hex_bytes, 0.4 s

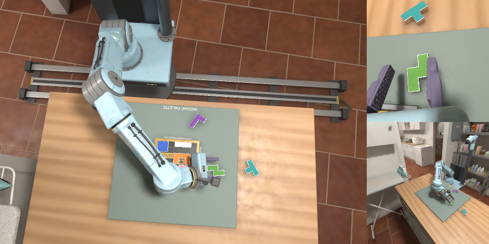R 105 974 31, 82 57 6, 7 -1 -100, 51. Base. Camera 1028, -1 98 22, 100 1 0

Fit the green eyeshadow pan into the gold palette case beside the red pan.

739802874800800800594800800800
